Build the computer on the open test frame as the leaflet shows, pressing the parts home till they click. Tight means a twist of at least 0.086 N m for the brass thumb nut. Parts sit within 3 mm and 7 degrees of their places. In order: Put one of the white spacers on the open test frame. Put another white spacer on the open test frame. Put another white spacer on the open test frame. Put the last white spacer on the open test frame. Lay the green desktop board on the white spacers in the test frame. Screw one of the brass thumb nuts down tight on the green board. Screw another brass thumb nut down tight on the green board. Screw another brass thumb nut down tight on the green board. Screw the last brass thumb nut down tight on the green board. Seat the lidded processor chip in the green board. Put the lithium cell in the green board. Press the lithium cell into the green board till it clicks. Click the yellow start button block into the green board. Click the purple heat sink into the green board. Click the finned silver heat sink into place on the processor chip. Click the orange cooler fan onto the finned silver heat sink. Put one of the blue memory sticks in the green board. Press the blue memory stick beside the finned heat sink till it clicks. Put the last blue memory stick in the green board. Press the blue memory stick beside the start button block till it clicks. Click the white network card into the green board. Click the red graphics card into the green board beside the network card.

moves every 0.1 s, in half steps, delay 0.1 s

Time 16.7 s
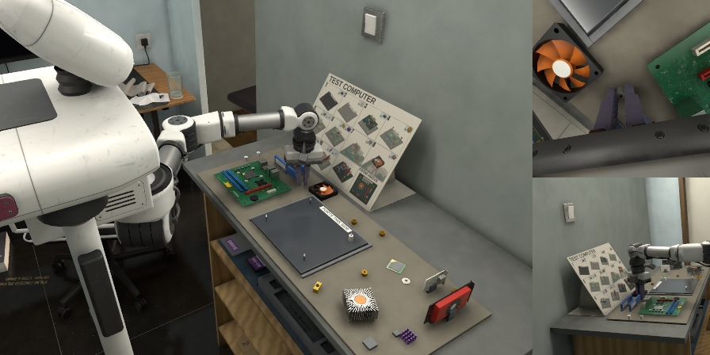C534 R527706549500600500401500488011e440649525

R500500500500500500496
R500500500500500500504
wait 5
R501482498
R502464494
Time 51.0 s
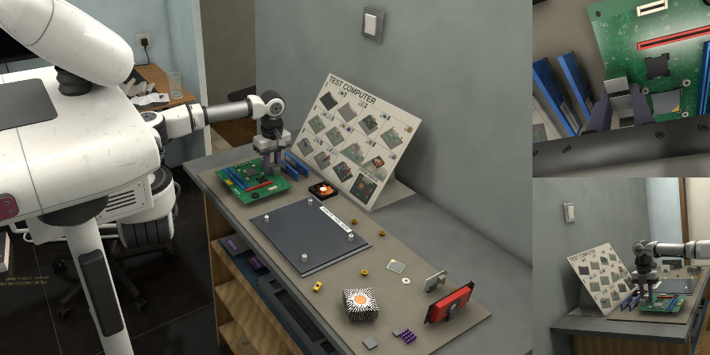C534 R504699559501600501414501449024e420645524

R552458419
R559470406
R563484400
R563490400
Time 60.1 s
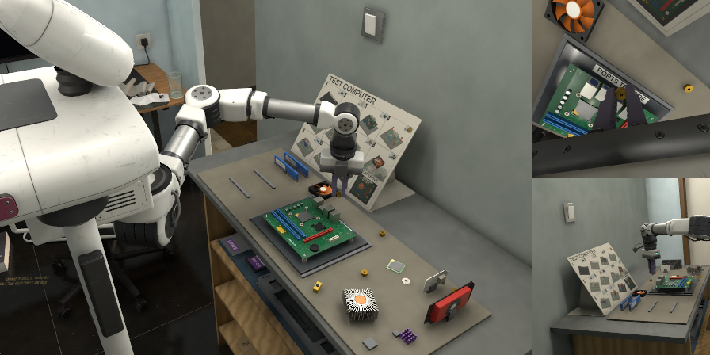C534 R547687508500600500599500489013e457624519

R459500527500418500500
R459504527500416500500
R459506527500416500500
R461514525500420500500
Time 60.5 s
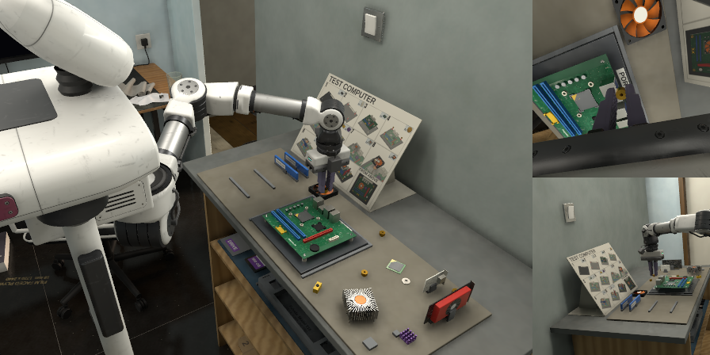C534 R539687514500600501588500547013e449620519

R465524523500428500500
R479532514500454500500
R494534505
R499524502
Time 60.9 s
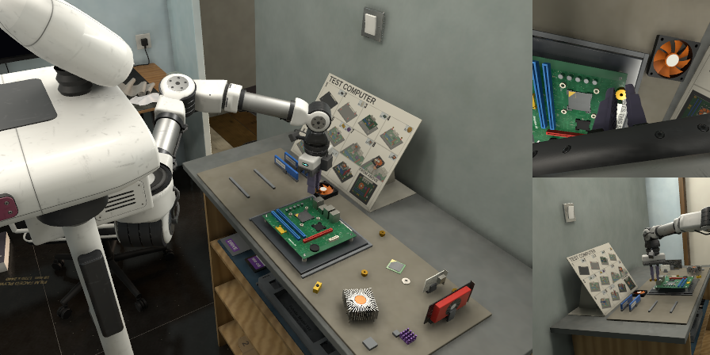C534 R532692518500600500556500583013e443618519

hold
R500500500
hold
hold
R497502500
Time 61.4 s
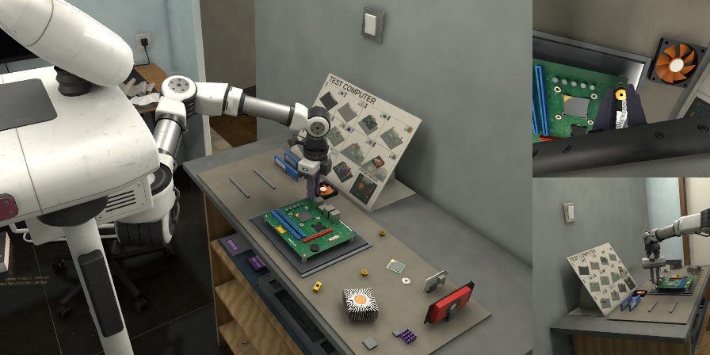C534 R532695519500600500555500583013e443619520

R495504504
R494506505498500499500
R495506504
R496506502
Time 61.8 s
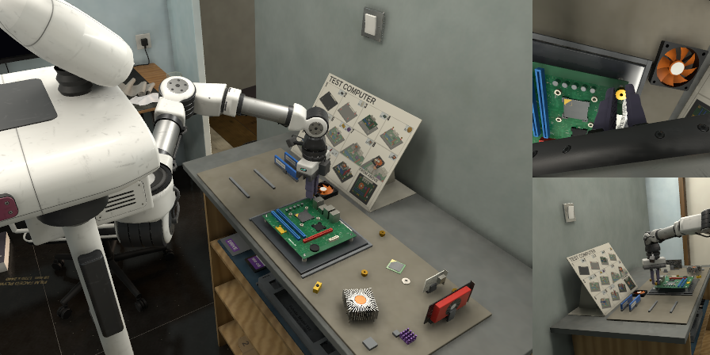C534 R531696519500600500555500583013e442620520

R498508499
R500508500
R500508500
hold
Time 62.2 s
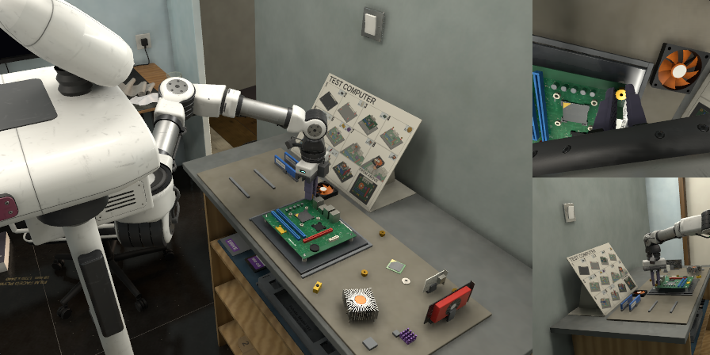C534 R531697519500600500555500583013e441620520

hold
R501502498500546500500
R501502498500594500500e496528509
R501502498500618500500
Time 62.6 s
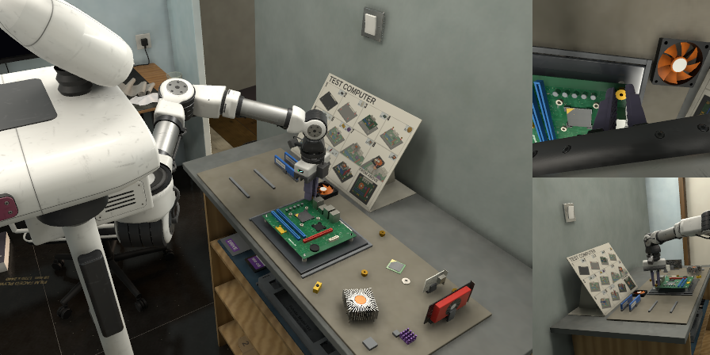C534 R531697519500600500572500570013e441621520

R501502498500620500500
R501502498500618500500
R501502498500618500500
R501502498500620500500
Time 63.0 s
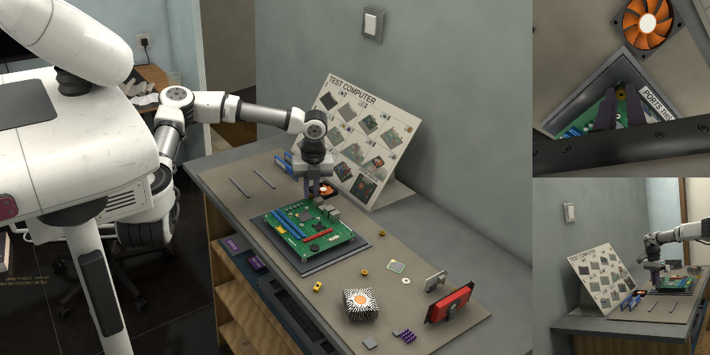C534 R531697519500600500600500493013e441627522

R500502497500620500500
R498502499500620500500
R498502499499620502500
R498502499499620502500
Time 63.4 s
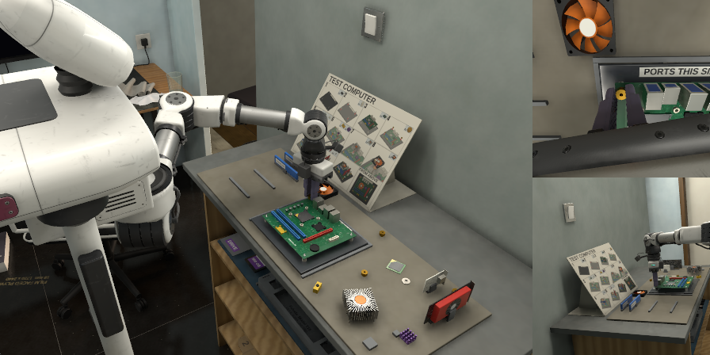C534 R531697519501600500560500420013e440631523

R498502499499620502500
R498502499500618500500
R498502499500618500500
R498502499499618502500
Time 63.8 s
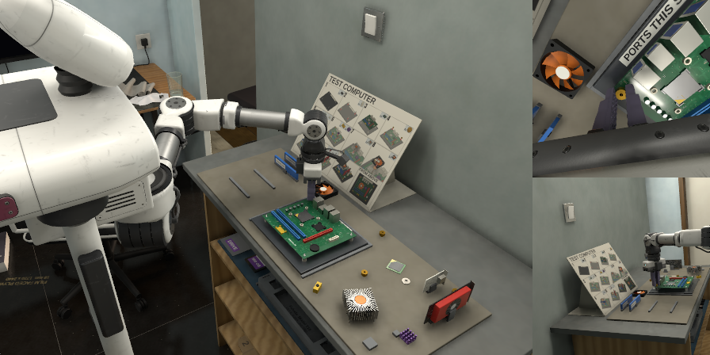C534 R531697519501600500479500402013e440635524

R500502500499620502500
R500502500500620500500
R500502500500618500500e500520503
R500502500500618500500
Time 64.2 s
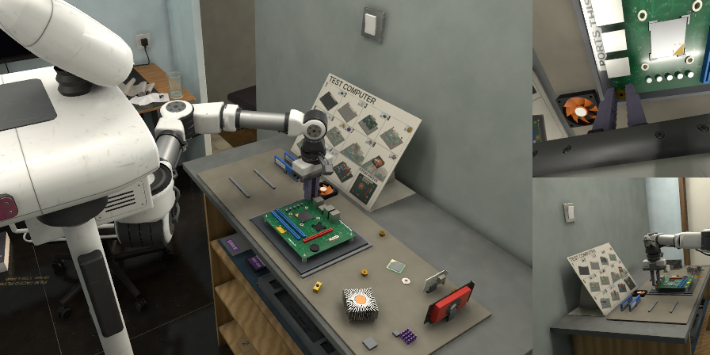C534 R531697519501600500412500452013e440638524

R500502500500618500500
R500502500500618500500
R500502500500618500500
R500502500500618500500
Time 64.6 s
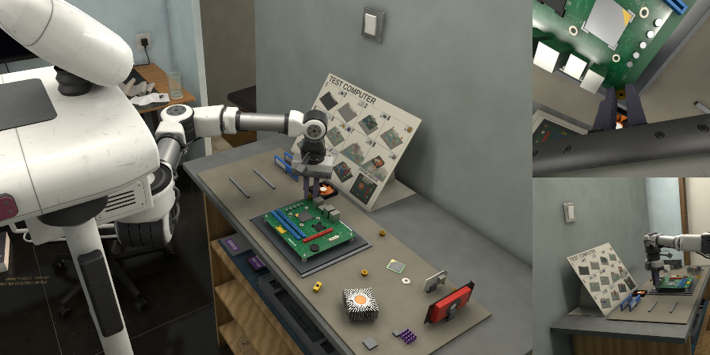C534 R531697519500600499406501534013e440641525

R500502500500618500500
R500502500500620500500
R500502500500612500510
R501502498500572500507
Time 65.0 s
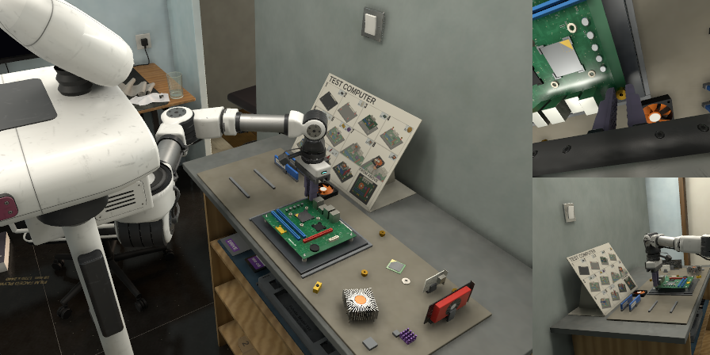C534 R531698519500600500463501593013e440642525

hold
hold
R502500501500492500500
R499500502500450500500
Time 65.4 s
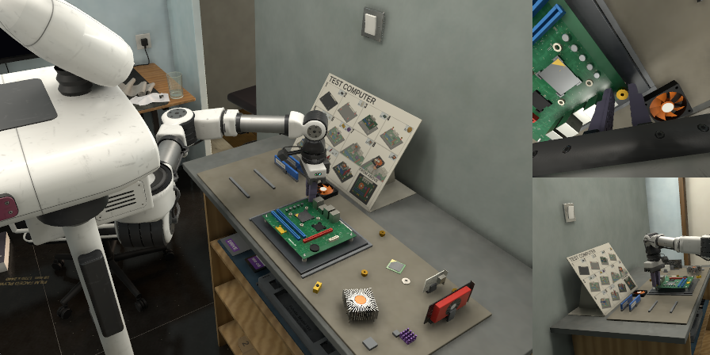C534 R531698519500600500484501599020e440643525

R499500502500404500500
R500498500500380500500e500498500
R500498500500376500500
R500500500500376500500
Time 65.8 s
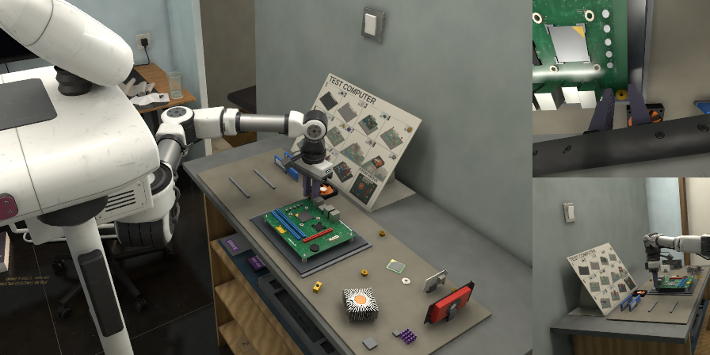C534 R531698519500600499426501567020e440642525

R500500500500374500500
R500500500500374500500
R500500500500374500500
R500500500500376500500
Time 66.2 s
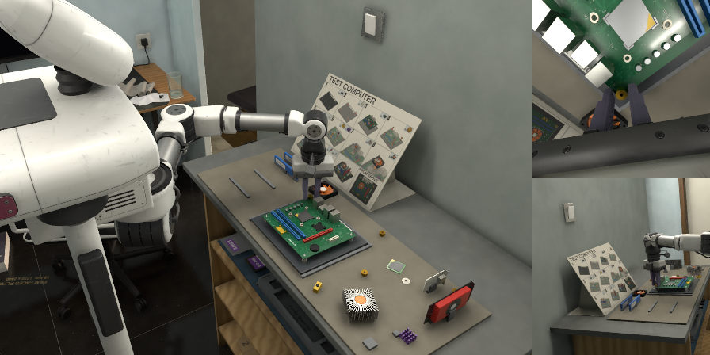C534 R531698519500600500401500483020e440640525

R500500500500376500500
R500500500500376500500
R500500500500374500500
R500500500500374500500
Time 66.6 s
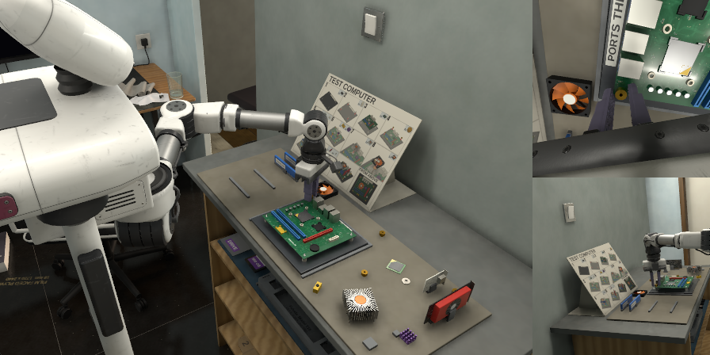C534 R531698519500600500451500413020e440637524

R500500500500376500500
R500500500500376500500
R500500500500374500500
R500500500500374500500
